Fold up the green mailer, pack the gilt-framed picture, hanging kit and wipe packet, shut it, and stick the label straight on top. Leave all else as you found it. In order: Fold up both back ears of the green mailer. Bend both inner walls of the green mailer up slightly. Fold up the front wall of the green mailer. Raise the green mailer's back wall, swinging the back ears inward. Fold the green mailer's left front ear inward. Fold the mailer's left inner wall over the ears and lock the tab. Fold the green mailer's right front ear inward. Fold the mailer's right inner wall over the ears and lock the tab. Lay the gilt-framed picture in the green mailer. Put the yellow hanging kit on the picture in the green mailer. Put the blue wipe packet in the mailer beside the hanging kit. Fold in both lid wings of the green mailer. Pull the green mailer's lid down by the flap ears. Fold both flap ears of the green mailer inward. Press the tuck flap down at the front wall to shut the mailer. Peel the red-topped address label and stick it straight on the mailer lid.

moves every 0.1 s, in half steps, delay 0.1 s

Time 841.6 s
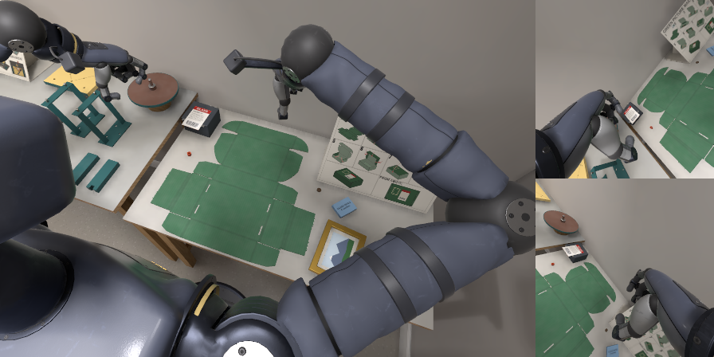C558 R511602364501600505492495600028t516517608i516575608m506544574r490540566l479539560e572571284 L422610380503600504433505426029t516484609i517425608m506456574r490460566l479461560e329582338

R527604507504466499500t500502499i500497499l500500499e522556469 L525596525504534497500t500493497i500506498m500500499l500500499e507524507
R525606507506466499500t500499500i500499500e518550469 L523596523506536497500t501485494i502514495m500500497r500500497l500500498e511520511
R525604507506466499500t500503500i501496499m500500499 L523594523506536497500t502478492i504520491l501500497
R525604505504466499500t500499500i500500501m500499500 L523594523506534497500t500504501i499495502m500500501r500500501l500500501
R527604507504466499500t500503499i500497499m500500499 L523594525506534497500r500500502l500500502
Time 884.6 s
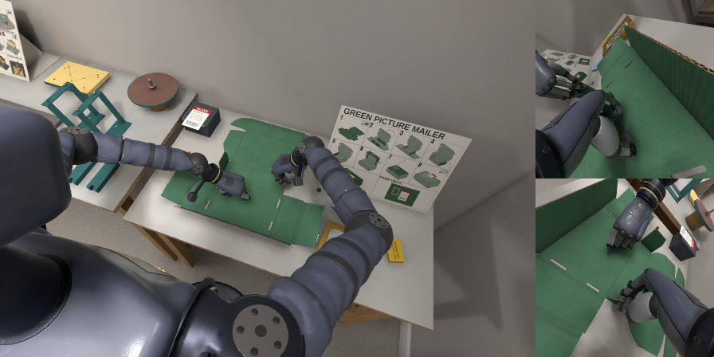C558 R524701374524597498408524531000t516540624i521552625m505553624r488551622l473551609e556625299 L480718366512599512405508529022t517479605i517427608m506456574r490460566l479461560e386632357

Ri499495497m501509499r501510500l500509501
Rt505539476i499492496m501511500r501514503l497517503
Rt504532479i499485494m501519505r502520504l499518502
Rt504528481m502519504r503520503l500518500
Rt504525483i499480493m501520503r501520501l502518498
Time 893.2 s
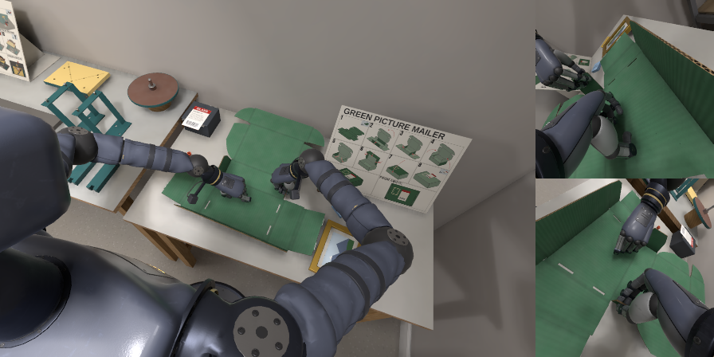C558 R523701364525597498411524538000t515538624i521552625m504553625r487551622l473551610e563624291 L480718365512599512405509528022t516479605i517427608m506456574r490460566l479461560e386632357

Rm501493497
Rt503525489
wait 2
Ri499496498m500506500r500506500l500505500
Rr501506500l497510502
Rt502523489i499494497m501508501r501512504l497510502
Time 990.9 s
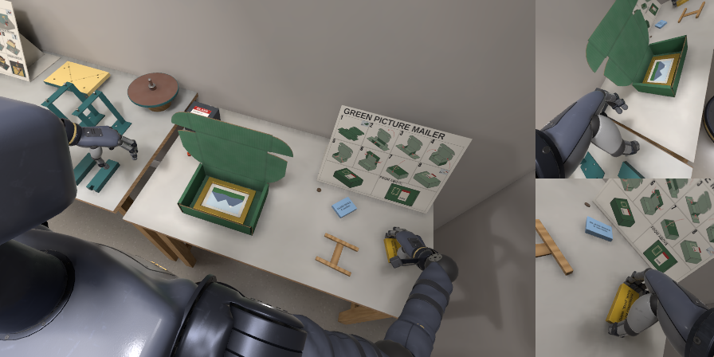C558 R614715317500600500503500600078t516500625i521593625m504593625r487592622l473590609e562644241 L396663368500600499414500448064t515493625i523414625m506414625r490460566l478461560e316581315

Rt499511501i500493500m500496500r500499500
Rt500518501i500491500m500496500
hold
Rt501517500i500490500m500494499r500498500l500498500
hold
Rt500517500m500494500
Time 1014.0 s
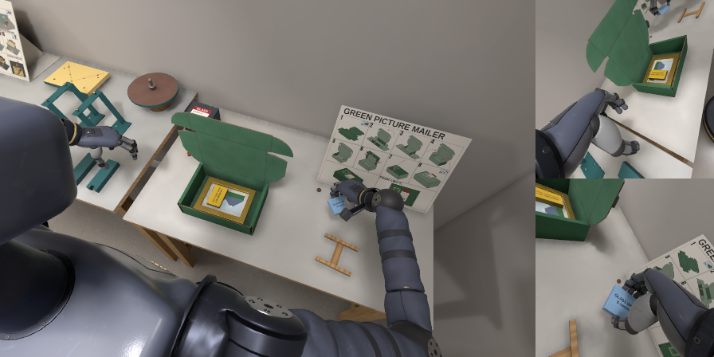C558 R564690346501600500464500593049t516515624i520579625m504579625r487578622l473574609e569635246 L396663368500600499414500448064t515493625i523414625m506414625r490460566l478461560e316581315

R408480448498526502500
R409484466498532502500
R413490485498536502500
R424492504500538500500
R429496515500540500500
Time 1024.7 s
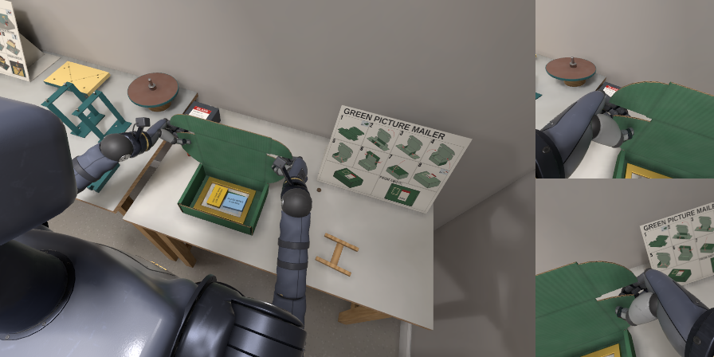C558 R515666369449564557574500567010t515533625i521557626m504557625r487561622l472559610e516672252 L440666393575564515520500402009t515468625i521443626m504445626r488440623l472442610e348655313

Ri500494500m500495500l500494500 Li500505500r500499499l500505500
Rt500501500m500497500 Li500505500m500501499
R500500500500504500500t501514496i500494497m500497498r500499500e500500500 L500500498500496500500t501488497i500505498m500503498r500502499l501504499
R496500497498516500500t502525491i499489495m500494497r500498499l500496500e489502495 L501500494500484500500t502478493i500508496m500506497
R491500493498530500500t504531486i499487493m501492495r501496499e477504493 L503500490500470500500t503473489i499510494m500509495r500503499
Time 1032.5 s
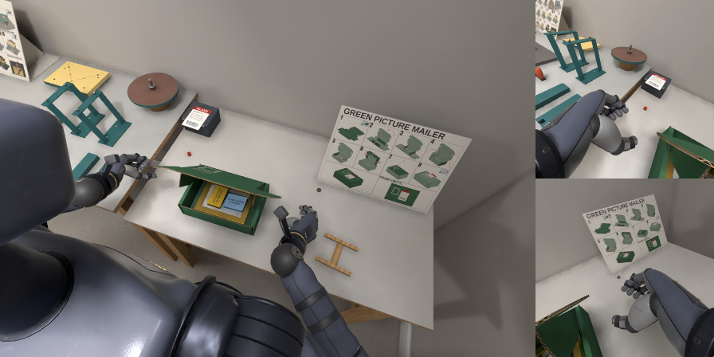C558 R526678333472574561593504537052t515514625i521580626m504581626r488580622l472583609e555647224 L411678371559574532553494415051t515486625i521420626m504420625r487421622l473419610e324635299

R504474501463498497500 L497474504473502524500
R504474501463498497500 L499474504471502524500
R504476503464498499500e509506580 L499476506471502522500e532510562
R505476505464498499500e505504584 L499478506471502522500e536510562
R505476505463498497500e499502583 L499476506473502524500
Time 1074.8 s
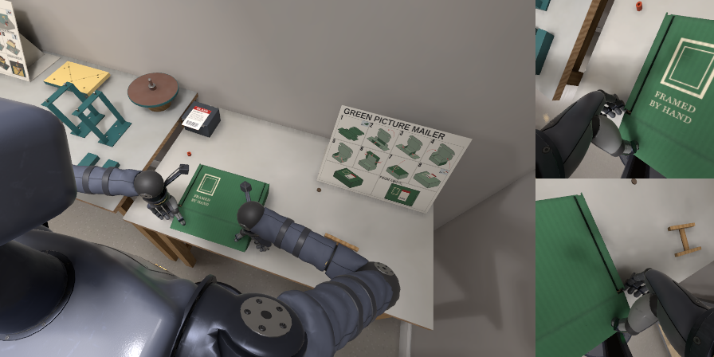C558 R492704322450586491584550521056t515511624i521582625m504582625r487582622l472584609e560640276 L433705341536586464557449436061t515492625i521416626m504416625r487415622l472414609e351640338

R503492496529502474500t500505500e491510505 L494492499539498505500
R501492496531502474500e487512506 L494492499539498503500t499493499
R502492498531500474500e484516504 L496492501539500503500
R504494499529498476500e484516504 L496492501539502505500
R504494499529494476500 L498494500539506505500
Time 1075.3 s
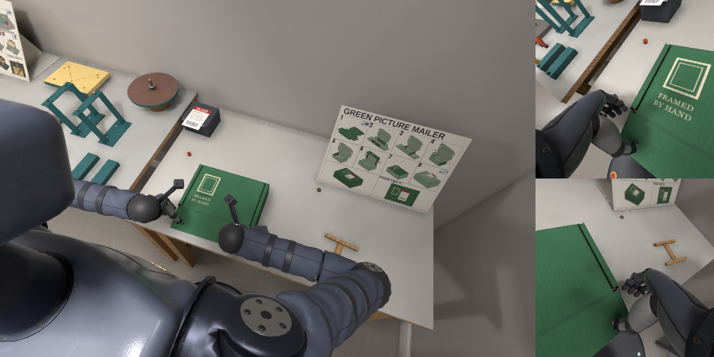C558 R493702322471594516593523530056t515511624i521582625m504582625r487582622l472584609e557643277 L432702341533594496559476423059t515490624i521416626m504416625r487415622l472414609e352643335

R502494500529490476500 L500494502539512503500
R500494502527486476500 L500494502537514503500
R500494502527484476500e488516487 L500492502535516503500
R500494502527484478500e490524469 L500494502534516501500e498510486
R500494500527482478500t500505500e491526459 L500494502534518501500e490516471
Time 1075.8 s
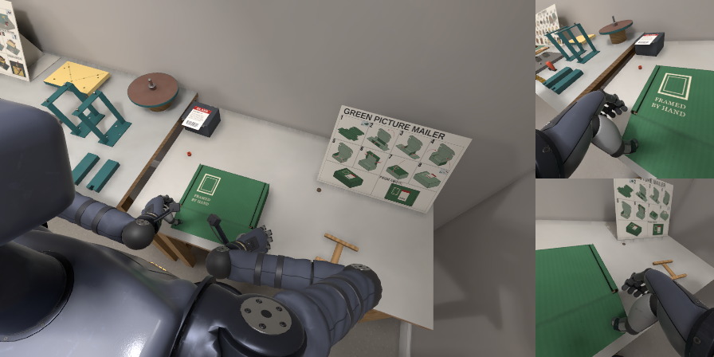C558 R494700323488591539589493544055t515512624i521582625m504582625r487582622l472584609e553648275 L432699343532591525548507413058t515489624i521416626m504416625r487415622l472414609e354647332

R500494502527480478500e494524456 L500494500535520503500t500497501e483518464
R500496502523478479500e500514456 L502494502531522504500t499498501
R499496506518472482500t499503500 L504496503525528503500
R499498508514468484500 L507498505521532503500
R497498510514466486500t499502500 L507498505519534506500t499499500
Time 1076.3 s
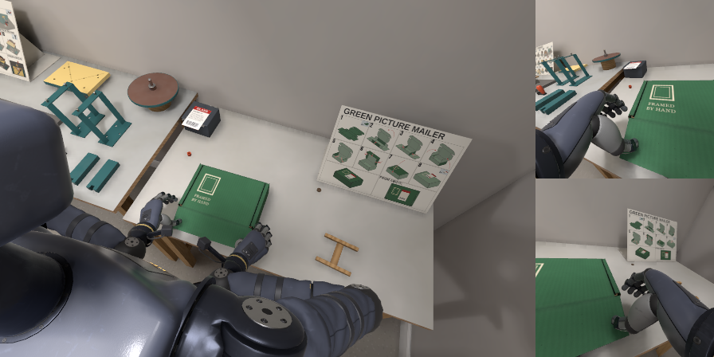C558 R493698324492585553576471558053t515514625i521582625m504582625r487582622l472584609e554650267 L433697343537584539530528409058t516489625i521416626m504416625r487415622l472414609e350647329

R497498508512466486500t499501500 L507498505517534506500
R497496508512464486500t499500500 L507498505517536506500t498500500
R497496508510464487500 L509498505517536506500
R495498509508466485500t498499499 L509498505515534506500e484470518
R495498509504466483500 L509498505511534511500t498500499
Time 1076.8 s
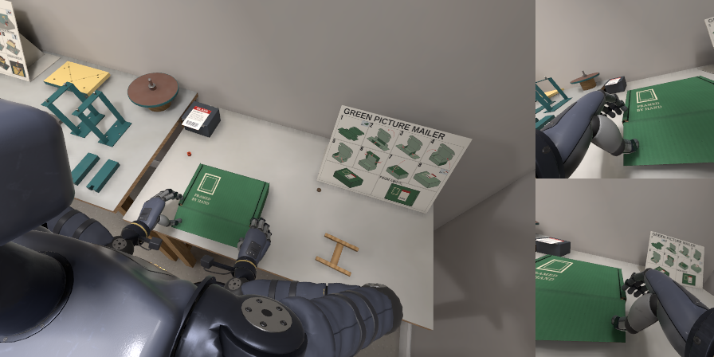C558 R492696326484581557550457575053t515514625i521582625m504582625r487582622l472584609e561643267 L435696344545581538499543410059t516490625i521416626m504416625r487415622l472414609e344641331

R493498511496466482500t499499499e522464517 L511500507508534517500
R492498513492468483500t498499500e521462521 L515500506505532520500t497500499
R492500513489468481500e517464522 L515500506503532522500
R491500511487468481500t499499501 L515500504501532522500
R489500511489470481500 L515502504501532522500
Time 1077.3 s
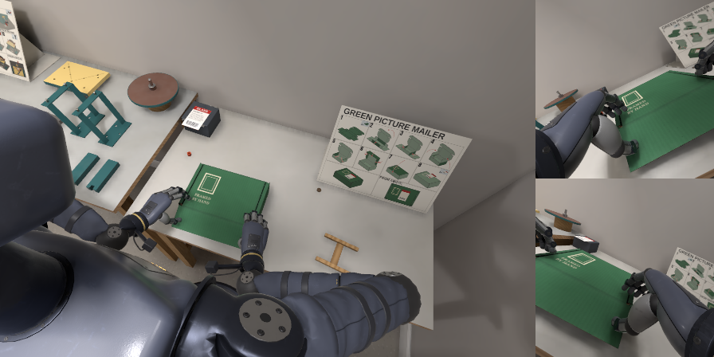C558 R489696328482586547518456588055t515512624i521582625m504582625r487582622l472584609e566634271 L439696344542586529465544417060t515491624i521416626m504416625r487415622l472414609e342632336

R492502513485474482500 L515502506497528525500
R494504515476482483500 L513506508492518527500
R496506519470488484500t498501500e497468551 L511508509488512528500t499499501
R496508519470490484500e491466558 L510508511486510528500e531476538
R496508517470490486500t498502500 L510508511484510528500
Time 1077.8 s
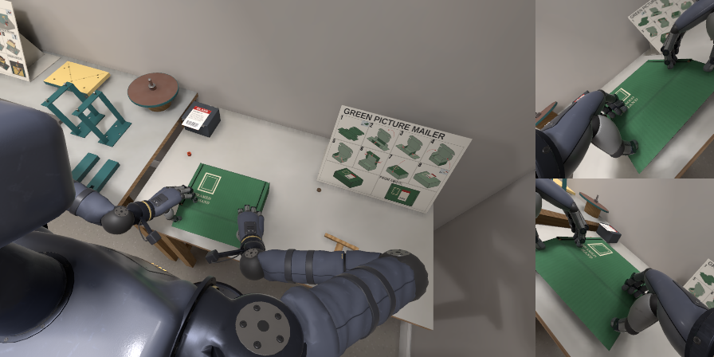C558 R488697330489596526496474596057t515510625i521582625m504582625r487582622l472584609e568626279 L441697344524596515442527423060t515491624i521416626m504416625r487415622l472414609e344626343

R496508517470490486500 L511510511484510530500
R495512511476492487500t499503500 L509514507491508523500t499498500
R497518506491494491500m501503502 L504522503499506510500t500493500i501503500m500500502
R499522504499496496500t501501500m501504503 L500526502504504501500t501488499i501505500m500501501
Lt501486499m500501501
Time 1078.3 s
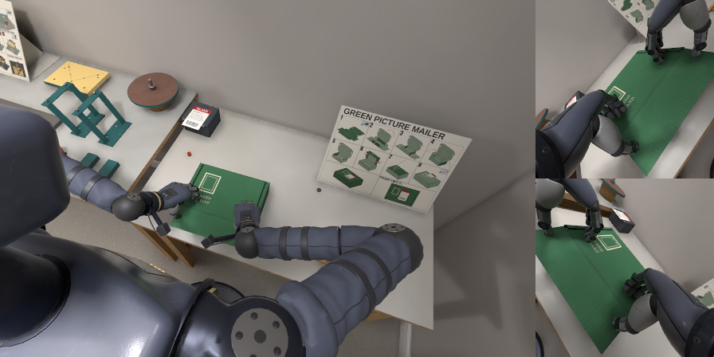C558 R487697332498599511487489599052t513513625i520580624m504579624r487582622l472584609e565619290 L443697346509599510434514426059t515492625i519418625m504418624r487415622l472414609e352621351

R498522500496500501500t501499500i502503502 Lt501489499i501504500
Rm501505503 L500524502t501493500i502502501m500500501
Ri502504501m501506503 Lt500496500m500499501
R500526502500498500500i503505500m501506502 L500526502500502498500t500498500i502500500
R500530500516498502500m500507502 L500528502509502491500t500499500
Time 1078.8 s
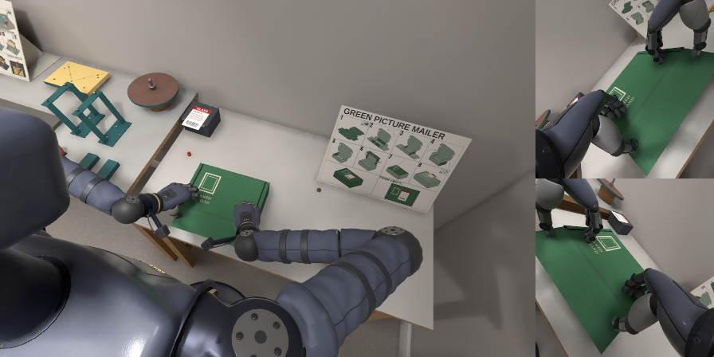C558 R487697332498599516487484598053t514512625i521580626m504579625r487582622l472584609e565621289 L443697346511598513434517427055t515488624i519418625m504419624r487415622l472414609e351623350

R500532498527500505500i502505500e498542468 L500532502518500483500i502499500m500498501
R502534498531500506500t501500500i500501500m501509503e496544466 L500532502521500479500t501499500
R502534500533498508500t502500500i499498500e491546465 L500534502523502477500t502500500
R502536502535498505500i498497500m501507503e488546469 L500536502525502475500e498540472
R503536506535500505500 L501536504527500474500t501500500e505540473
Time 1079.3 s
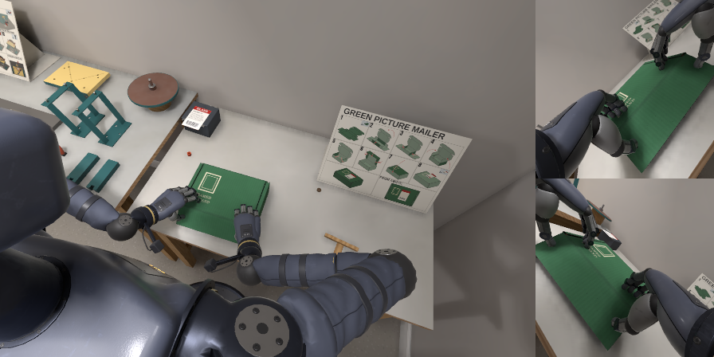C558 R487700332494588546488453588061t515510624i522584626m505588627r487582622l472584609e564632280 L443700346531589535441546434058t515489624i521417625m503417624r487415622l472414609e348632342

R503534508535500505500m500499501 L503538506527502474500e511542474
R503536510535500505500m500496500 L505538507525502475500t500498500i500503500m501503501r500509500l500508500e517542478
R501534510535500507500i500495500m500494499 L505536507523502475500e524544481
R501534510535500505500t499503500i500493500m500492499r501499500 L505536507523502477500t500494500i500507500m501508500r500501500e528544482
R502534512533500506500i500492500m500491499 L505536509523502479500e534544483
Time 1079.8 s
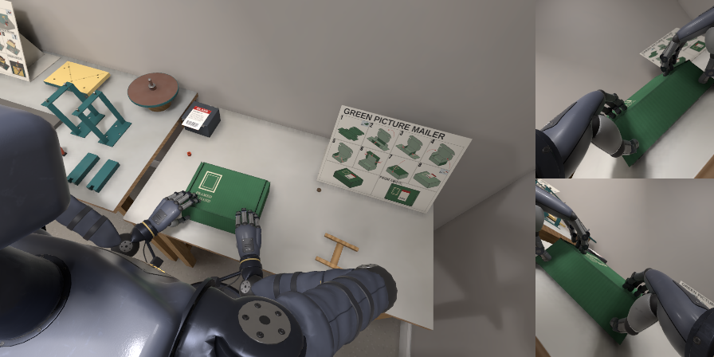C558 R487704334491566575491425565063t516510624i521587625m504589627r487584622l472584609e557643276 L444704347550566556456575451061t515489624i521414625m503413625r487417622l472422609e352642336

R501532510523498505500t499504500i500491500m500490498 L505532507516502484500
R503526508508498503500i500490500m500489498r500497500 L505526507t500497500r500501500
Ri500489500m500488498r500496500 L505522507496500501500t500499500m500507500r501500500
Ri500488499m499487497r500495500 Li500508500
Ri500487500m499486497 Li500507500
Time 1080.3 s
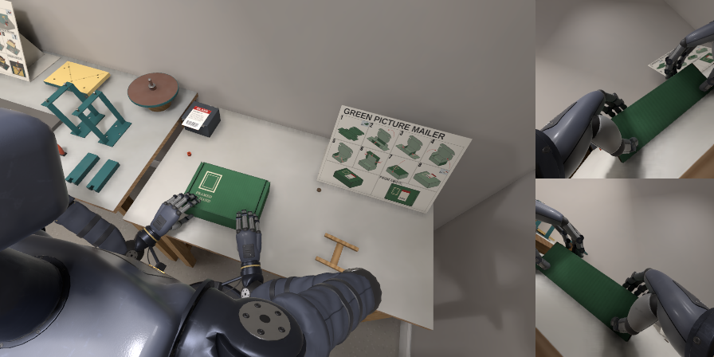C558 R486705335489555583493417555062t515511624i521587625m504588626r487585622l472584609e554647276 L444705348555555562463583459060t515487624i521413625m504412625r488414622l472421609e355646334

Rt500504500i500486500m500485497r501494500 Lt500501500r499500500
R503520506i500485499m500485497
R503522508498500500500m500484497 L505520507496502503500
R503524510504500501500i501484499m500484497r500494500 L505522509502502498500
R503526510504500501500t500506499m500483497 L506522511501502496500t500499500r501500500
Ri500484499 Lt500503500i500505501m501505500r501503500l501494500
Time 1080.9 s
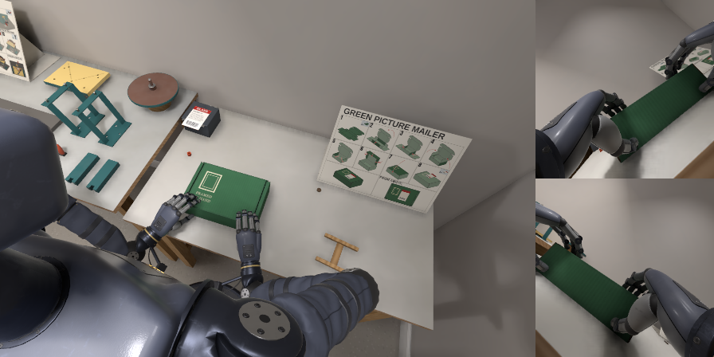C558 R486705335489552585493414551060t515510624i521585625m504585625r488583621l472584609e553648276 L444706348557551564465586462061t515487624i521412625m503412625r487413622l472420609e356647334

Ri500483499m500483497
Rt500507500m500482497 Li500506501m501507500r500504500l501495500
Rt500508500i500482499 Li500508500r500505500l500497500
R503504508498500500500m501481497r500495500 L503504508498500500500i500509500m500509500l500499500
Rt500509500 Li500510500m500510500r500505500
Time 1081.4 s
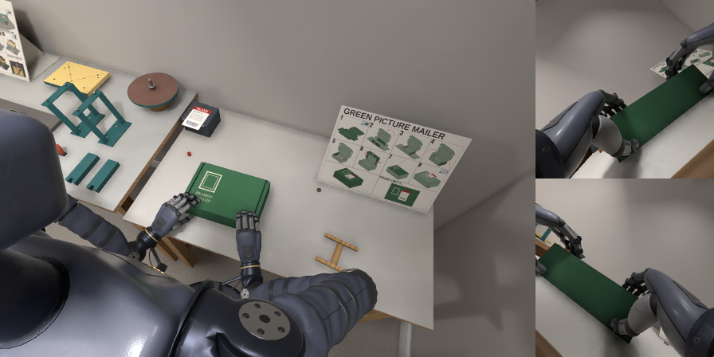C558 R486705335489551586493414550060t515509624i521584625m504584625r487582622l472584609e552648276 L445706348558550564466587463063t515490624i521412625m504412625r488414622l473413609e357648334

Rt499510500 Li500509500r500504500
Rt499512500 Lm500508500r500503500
Rt498513500i499487499 Lt499498500i500508500
Rt498514500m500486497r500500499
R503522506496500501500t498515500i499488499m500487497r500501500 L501516506497500504500t499497501i499508501
R505532507494500501500t498516499r500502500 L501524508493502507500
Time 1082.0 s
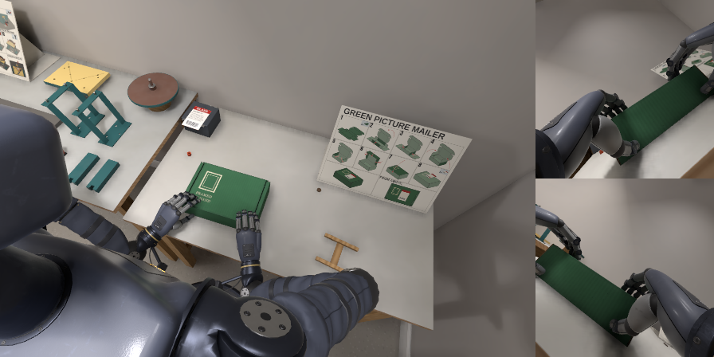C558 R486704336489551586493414550057t516507624i521580626m504580625r488579621l472584609e553648276 L445705349558549565467587464062t515492624i521415625m504416625r488417622l473413609e356648334

R505536507492498499500i499488498m500487497 L501526510t499496500r500501500
Rt499515499r500501500 L503526510i500510500m500509500
R506530511
Ri500483498m501482497 Li500512499m501511499
Rt498510499i500483498m501482497r501499500l500502500 Lt499499500i500513499
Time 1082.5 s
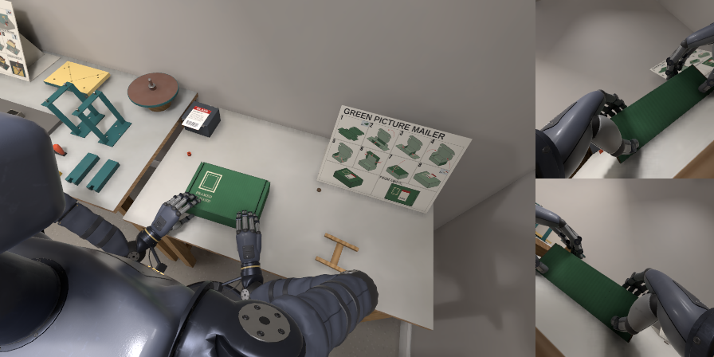C558 R486705335489551585493414551058t515513625i521585625m504586625r487584621l472584609e552648276 L445706348558550564466587464062t515490624i521413626m504413626r488415622l473413609e356648334

R505516507484500498500 L501512506485500512500m501512499r500504500
R502500500469500496500t498509499 L498496498475500523500i500514499m500513499
R503480490463500497500t498507499i499483498m500481496e540460495 L493478491471500526500t500501500i500514499m500513499
R503462479465498497500t498503500i499485499m500483497e543452492 L488460483473500524500
R506444471473498497500t499498500r499501500e547448486 L481440480478500519500r500498500
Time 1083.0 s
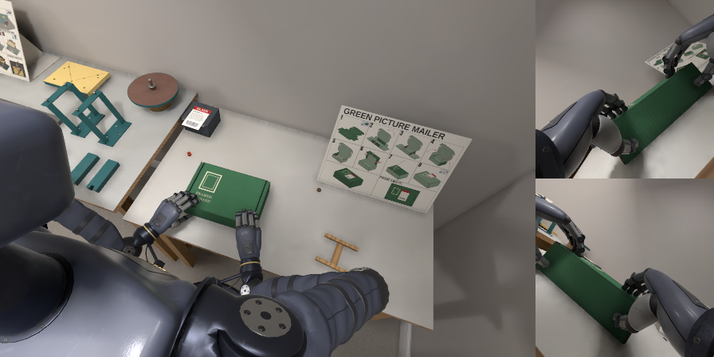C558 R487703334491564576492423563044t514519624i521578625m504579625r488583621l472586609e558644275 L444703348551563558457577454056t514489624i521419625m504418625r488418622l473413609e351643335

R508426469482500498500t501492500i500499500m500500501e544448480 L477424481485502512500i500499501m500498500
R505442479488500500500t502491500i501511501m500513503 L482442486491502507500i500491501m500492501
R501476494i501514502m500515503 L494476497496500503500i500490501m500491501r500499500
R500498502t501496500
Ri500505500m500505500
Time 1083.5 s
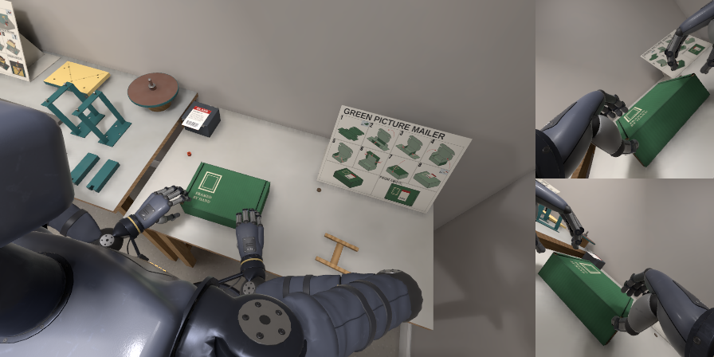C558 R488690328492575565490434575054t515512624i521580626m504581625r487584621l472586609e566633272 L439690344544575549449566445058t515490624i521418626m504418625r488416622l473413609e341631336

L500500500
R500500498
R500500498 L500500498
R502502498
hold
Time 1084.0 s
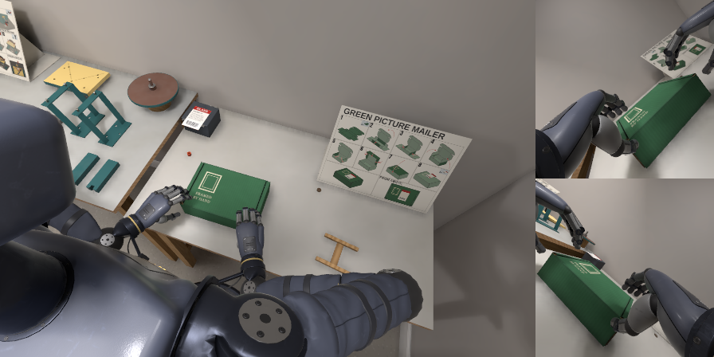C558 R488690328491575565490434575058t515510624i521583625m504584625r487584621l472586609e566633272 L439690344544575549449566445059t515490624i521416626m504416625r488416622l473413609e341631336

hold
hold
R520492517487494496500t500506500i500495500m500495500r500495500l500494500 L470488518505490495500t500493500i500505500m500506500r500506500l500506500e487488496
R541484535473490492500e539432491 L442476536511478490500t500487500i500511500m500512500r500512500l500512500e472480488
R550478542466488490500t500506500i500495500m500495500r500495500l500495500e544422480 L431470545515474488500i500511500m500511500r500511500l499511500e467476480
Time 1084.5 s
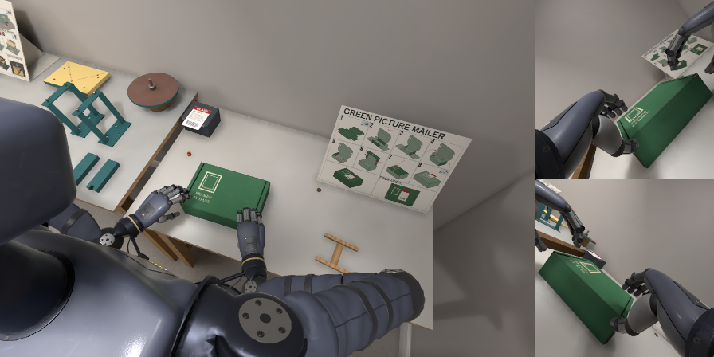C558 R490690329491578562488437577056t515511624i521582625m504583625r487583621l472584609e568630271 L437689345544574551451568445056t515489624i521417626m504418625r488417622l473415609e340630336

R547478538467488492500t500504500i500496500m500495500r500495500l500497500 L433470545515474490500t501494499i500503499m500501499r500506500l499505500e469478482
R547478538467488492500t500510499i500495499m500497499 L439474555515474490500t502480495i500510497m500505498r500502500l500502500e476480487
R547480538466488490500t500501500i500498500m500498500 L448484565513478490500t500498500i500504500m500502500r500501500e485484494
R543482537471488492500t500510499i500494500m500497500 L469498583511484492500t501487497i500510499m500506499l500501500e499490506
R538484531475490493500t500497501i500501501m500500501e506438515 L487510597508488497500t499509502i500497501m500500501e512498517
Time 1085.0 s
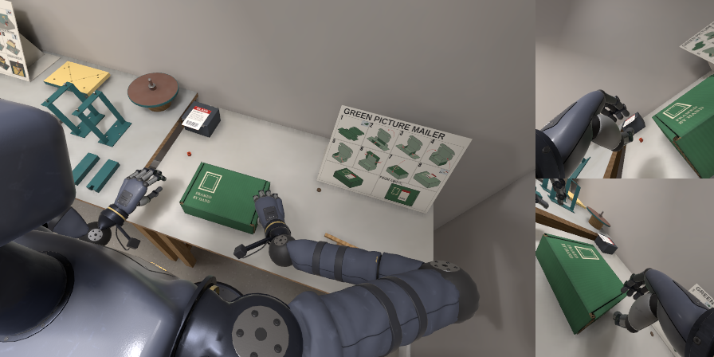C558 R504685340494594532473467591039t515521624i521575625m504576625r487576621l472578609e577605271 L419681362536561570472579445024t516470623i521432625m504429625r488428622l473426609e333624332

R534486528475492493500e502448516 L497516601506490497500e521502523
R534488528477492493500i500503500m500501500e501448520 L501518601506492497500
R530488526477492495500e495450527 L503518600506494497500
R529488524479492495500e494450531 L503520600506494499500
R525490521481494494500e488446534 L507524600506494499500
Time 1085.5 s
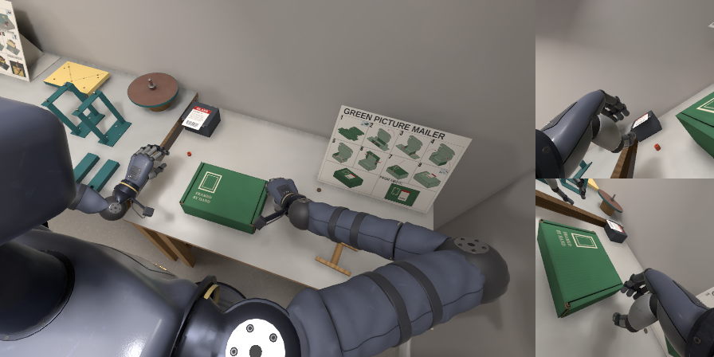C558 R513682346497599513465487593041t515519625i521575625m504575625r487576621l472578609e577595276 L419685387533556576478583448032t515477624i521429625m504430625r488428622l472426609e338625338

R523490519483496496500e484452534 L513526599504494499500
R516494514488496498500e487464526 L519534594502496500500
R511496509494498497500e492478515 L524538592502498500500
Re497490506 L530542589
R502500500 L531542579
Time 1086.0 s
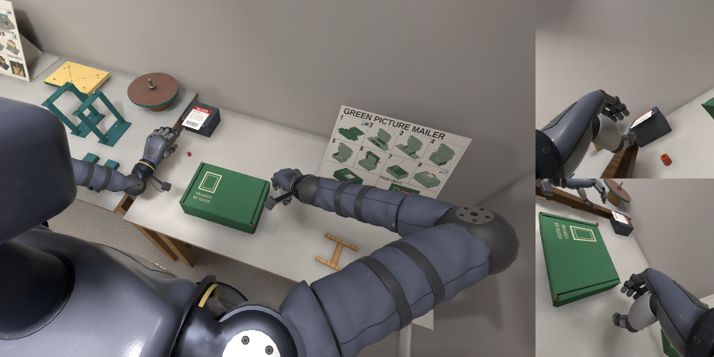C558 R518679350500600501461499592041t515519625i521575625m504575625r487576621l472578609e574584283 L422693414531553579481585451033t515477624i521429625m504430625r488428622l472426609e351631345

L520528548
R500500500
L500502498
hold
hold
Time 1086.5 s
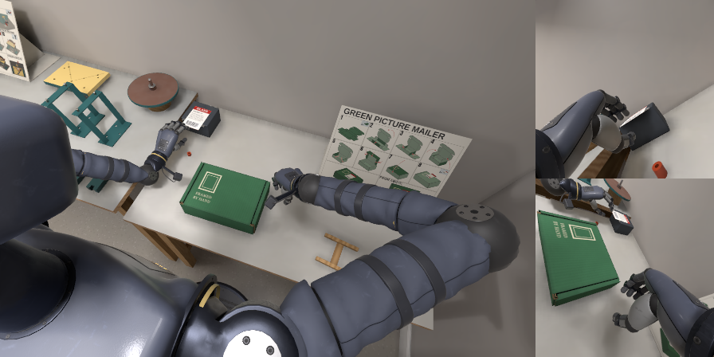C558 R518679350501600500461500592041t515519625i521575625m504575625r487576621l472578609e574583283 L427699425530553579481585451033t515477624i521429625m504430625r488428622l472426609e361636348

hold
hold
R500500502 L502502498
hold
R500500500
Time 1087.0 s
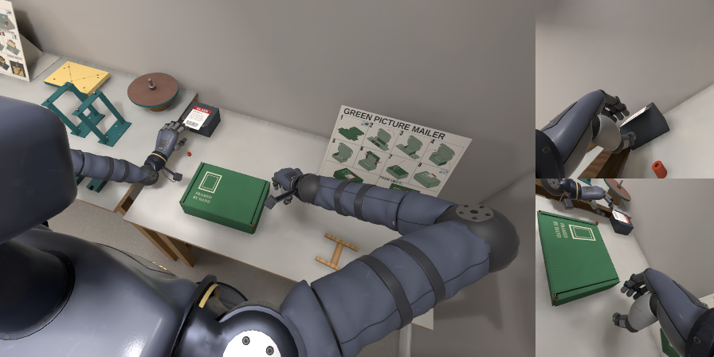C558 R518679350501600500461500592041t515519625i521575625m504575625r487576621l472578609e574583283 L427699425530553579481585450033t515477624i521429625m504430625r488428622l472426609e361636348

hold
hold
L506498515
L510498531
L513500537
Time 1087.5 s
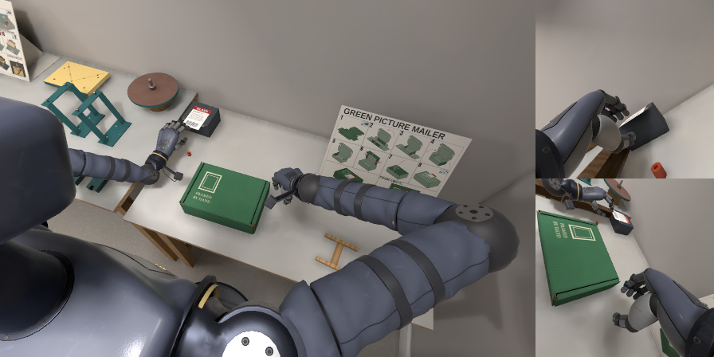C558 R518679350501600501461500592041t515519625i521575625m504575625r487576621l472578609e574583283 L428699427530553579481585451033t515477624i521429625m504430625r488428622l472426609e362636348

L513500537
L515498536
L512498533
L507500519
L503500508
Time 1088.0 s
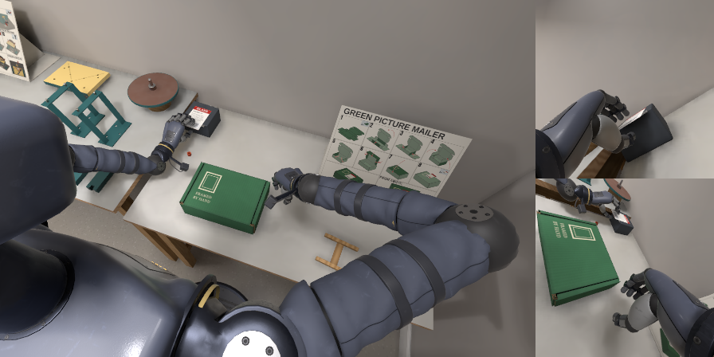C558 R518679350501600500461500592041t515519625i521575625m504575625r487576621l472578609e574583283 L431699436530553579481585451033t515477624i521429625m504430625r488428622l472426609e370637350

hold
hold
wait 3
L498498498
hold
hold
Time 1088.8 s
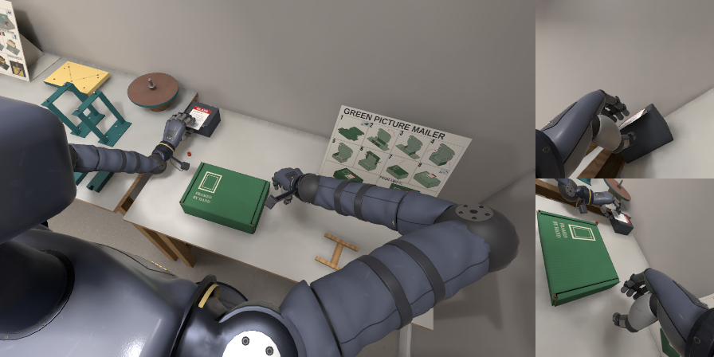C558 R518679350501600500461500592041t515519625i521575625m504575625r487576621l472578609e574583283 L431699436530553579481585450033t515477624i521429625m504430625r488428622l472426609e370637350

hold
Lt500496500i500503500m500504500r500504500l500504500
Lt500495500i500504500m500505500r500505500l500505500
Li500504500m500505500r500505500l500505500
L500500500t500496500i500504500m500505500r500505500l500505500
Lt500497500i500504500m500505500r500505500l500505500
